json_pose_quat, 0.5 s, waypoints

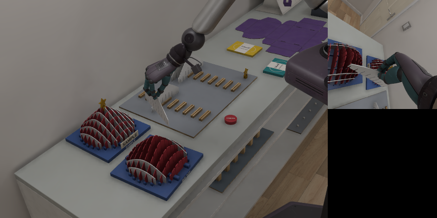R 396 511 243, 26 7 -96, 12 99 10, 0, tips 15 39 124, 24 52 126, 7 54 125, -10 41 61, -21 40 55. Base. Camera -657 1034 997, 73 -38 -57, -51 -86 -7
{"arm": {"position": [0.396, 0.511, 0.243], "rotation": [0.129, 0.066, 0.989, 0.044], "gripper": 0.000, "thumb": [0.015, 0.039, 0.124], "index": [0.024, 0.052, 0.126], "middle": [0.007, 0.054, 0.125], "ring": [-0.010, 0.041, 0.061], "little": [-0.021, 0.040, 0.055]}, "base": [0.000, 0.000, 0.000]}

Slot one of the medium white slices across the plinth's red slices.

{"arm": {"position": [0.317, 0.577, 0.248], "rotation": [0.117, -0.138, 0.982, 0.057], "thumb": [0.016, 0.045, 0.123], "index": [0.023, 0.049, 0.125], "middle": [0.006, 0.051, 0.124], "ring": [-0.010, 0.041, 0.060], "little": [-0.021, 0.040, 0.056]}}
